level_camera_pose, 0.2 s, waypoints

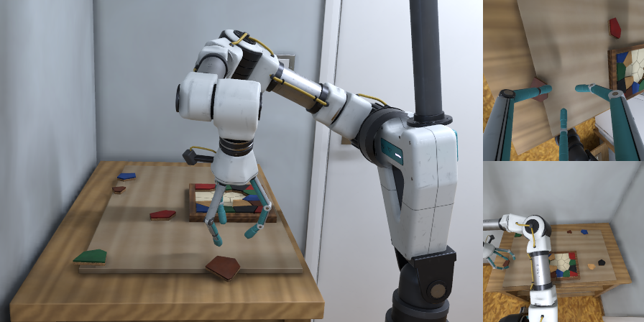R -5 401 993, -2 93 38, 58 -29 76, 57, tips 0 -35 199, 30 18 200, -30 18 199. Base. Camera 476, 1 25 97, 100 -4 0
R499600498498593538558471576057t500500500i500500500m500500500 B500500500

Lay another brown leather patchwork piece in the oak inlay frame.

R498604486496590543573473563057
